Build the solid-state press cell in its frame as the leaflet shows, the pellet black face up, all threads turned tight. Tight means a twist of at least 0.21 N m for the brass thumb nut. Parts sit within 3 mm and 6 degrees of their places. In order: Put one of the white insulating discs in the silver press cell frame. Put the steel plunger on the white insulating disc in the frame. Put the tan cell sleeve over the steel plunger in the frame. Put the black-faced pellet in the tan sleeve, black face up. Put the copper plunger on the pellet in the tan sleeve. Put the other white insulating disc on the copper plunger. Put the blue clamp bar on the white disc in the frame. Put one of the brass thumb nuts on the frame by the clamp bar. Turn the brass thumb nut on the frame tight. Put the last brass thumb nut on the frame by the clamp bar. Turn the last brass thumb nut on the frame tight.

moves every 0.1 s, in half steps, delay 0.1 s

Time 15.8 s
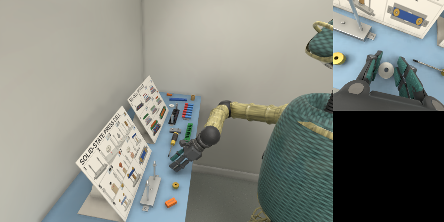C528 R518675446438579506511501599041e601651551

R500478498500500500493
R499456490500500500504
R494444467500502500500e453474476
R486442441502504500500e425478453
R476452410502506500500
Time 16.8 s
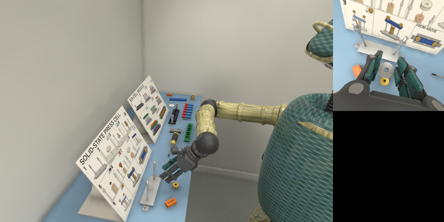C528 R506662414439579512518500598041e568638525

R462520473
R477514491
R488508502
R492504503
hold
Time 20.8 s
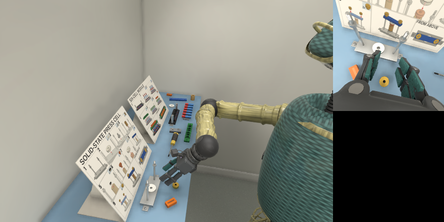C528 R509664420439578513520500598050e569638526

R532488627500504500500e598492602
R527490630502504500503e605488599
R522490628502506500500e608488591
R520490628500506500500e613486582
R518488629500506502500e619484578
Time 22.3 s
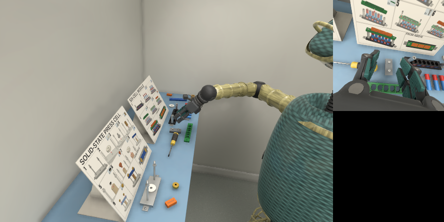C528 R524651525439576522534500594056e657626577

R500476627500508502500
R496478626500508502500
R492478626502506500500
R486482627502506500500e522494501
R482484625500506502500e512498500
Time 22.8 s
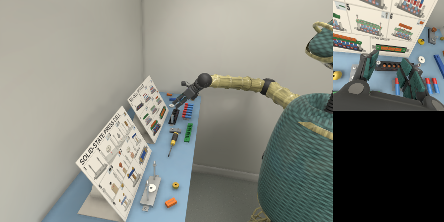C528 R523645560440576526540500592059e671621578

R476490626500506502500e500502500
R470490625502506502503
R463496622502506502500
R457500618502506502500
R450506615502506502500e449504498
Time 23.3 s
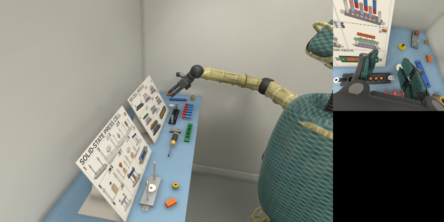C528 R516643595440575529544501590062e669620578

R446510614502506502500e437510496
R442514612502506502500e429510493
R437518609502506502500e418504490
R435526605502506502500e409508485
R435530603e401508480
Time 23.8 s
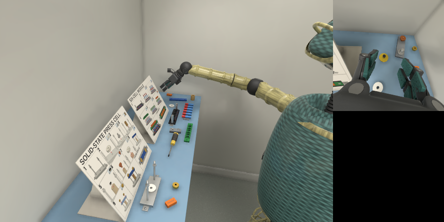C528 R501647627441574532548501588062e651621577

R438536597502504502500e398508475
R444538584504504501503
R459536560504504501500
R474530536
R488520516
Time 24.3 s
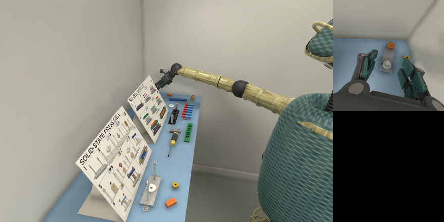C528 R488657651441574534550501586065e626623570

R495510505
hold
R498500496
hold
hold
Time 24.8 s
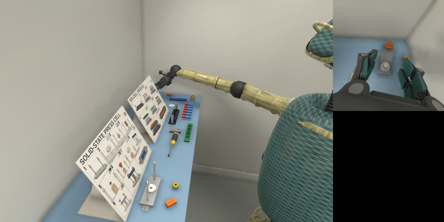C528 R487659652441573534551500586065e622624569

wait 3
R498498496
hold
R500498498
hold
R500498500500500500492
R490510503
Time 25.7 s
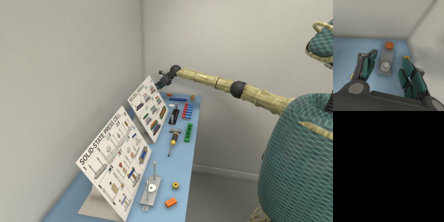C528 R486659652441573535551500586065e622624569

R481526508500502500485
R479542509
R483550508
R491542505
R496528502
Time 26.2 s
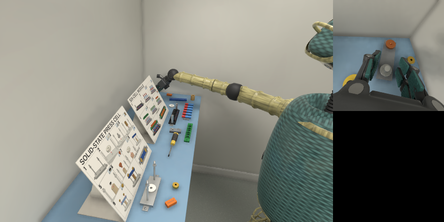C528 R482668654442574535551500586050e615626565

R500514500
R500506498
R500502498
hold
hold
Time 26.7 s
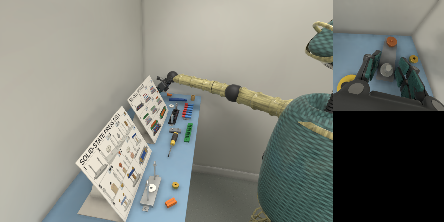C528 R482672654442573535552500586050e614628565

hold
R500498500500500500480
hold
hold
hold
R500490498
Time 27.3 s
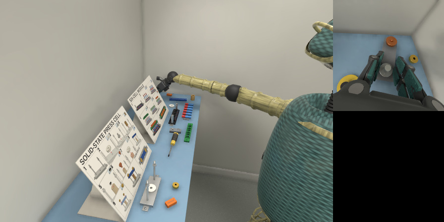C528 R482672654442573535552500586035e614628565

R501468496500500500493
R510444485
R527432460500498500500
R542434434500496500500e598494538
R554440417
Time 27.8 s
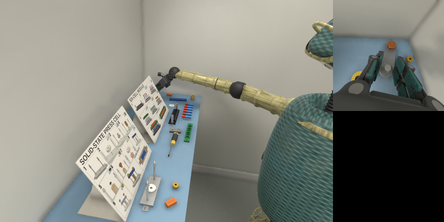C528 R486660649442573535551499586035e621624568

R560446404498496500500
R563452393498494500500
R560458389498494500500e593494518
R556464386498494498500e578498512
R552470385498494498500
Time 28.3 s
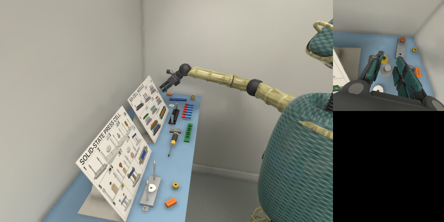C528 R502647621440573533548500587035e650622577

R547476381498492498500
R543480378
R536486374500494498500e536500501
R528490371500492498500
R522498370498492500500
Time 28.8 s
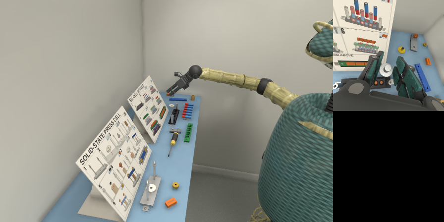C528 R514641589439573530544499590035e666621578

R518502369498494500500
R514506369498494498500e490508499
R507510368498494498500
R503514369500492500500
R501514367500492500500
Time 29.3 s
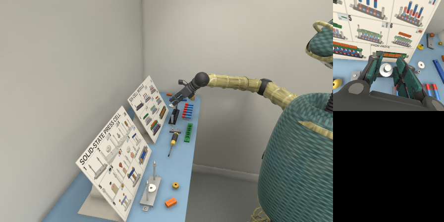C528 R518643553437573527539500592035e666621578

R499514367500494498500e443514495
R495516370500494498500e433516492
R493518370498494500500e428516489
R494516372498492500500e424514486
R494516372500492500500e417516482
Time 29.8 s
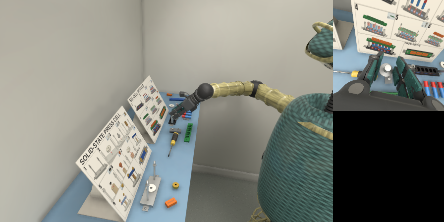C528 R518647518436573523533500594035e651624577

R493516370500494500500e406516476
R491516370500494498500e400514472
R491516370500494498500e392514463
R492514372500494500500e391516455
R493512370500494500500
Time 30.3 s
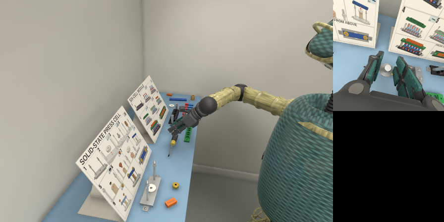C528 R516652482435573519528500596035e625629569

R493514370498494500500
R490514372498494500500
R488514373e390516425
R488516371500496500500e390520415
R486516371500494500500e395514406
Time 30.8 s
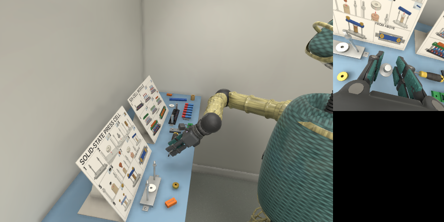C528 R513655447434573516523500597035e594632552

R484516377e405512407
R479516386500496500500e415512404
R474520394500496500500
R468524409498496500500
R467522434
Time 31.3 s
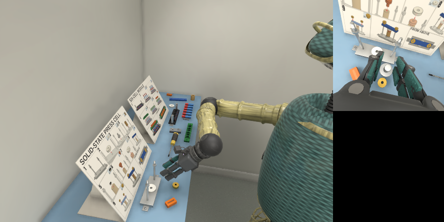C528 R507661415433573514520500598035e569635526

R471518463
R478512487500498500500
R486508498
R492504501
hold
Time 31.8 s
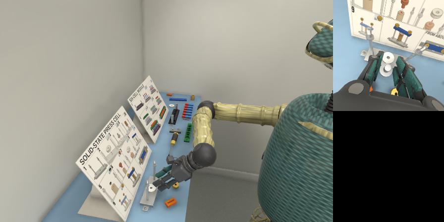C528 R500665408433573513519500598035e563637517

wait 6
R500500502
hold
hold
hold
R486498502
